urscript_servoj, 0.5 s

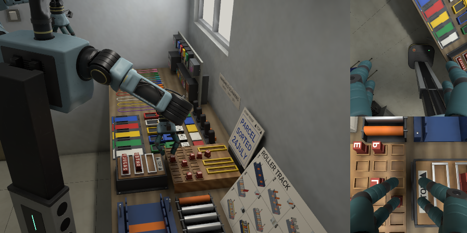R joints 21 61 -53 105 -123 99 94, 292 -360 74, -38 -26 -89, -58 82 1, 30, tips 19 -23 131, 19 23 131, -19 23 131, -19 -23 131. L joints 138 61 -109 123 -58 98 -29, 352 213 464, 0 0 -100, 0 -100 0, 112, tips 19 66 131, 19 -66 131, -19 -66 131, -19 66 131. Torso joints 890. Base. Camera -768 -871 911, 79 36 -49, 42 -91 2
servoj([0.3594, 1.0612, -0.9289, 1.8320, -2.1545, 1.7319, 1.6359]) # right
rq_move(187) # right
set_thumb([0.019, -0.023, 0.131]) # right
set_index([0.019, 0.023, 0.131]) # right
set_middle([-0.019, 0.023, 0.131]) # right
set_ring([-0.019, -0.023, 0.131]) # right
servoj([2.4163, 1.0591, -1.9059, 2.1466, -1.0134, 1.7051, -0.5135]) # left
rq_move(0) # left
set_thumb([0.019, 0.066, 0.131]) # left
set_index([0.019, -0.066, 0.131]) # left
set_middle([-0.019, -0.066, 0.131]) # left
set_ring([-0.019, 0.066, 0.131]) # left
set_torso([0.890])
set_base([0.000, 0.000, 0.0000])

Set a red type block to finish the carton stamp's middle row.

servoj([0.3968, 1.0135, -0.9365, 1.6990, -2.1835, 1.7034, 1.5497]) # right
set_ring([-0.019, -0.022, 0.131]) # right
servoj([2.4167, 1.0598, -1.9058, 2.1475, -1.0128, 1.7056, -0.5130]) # left
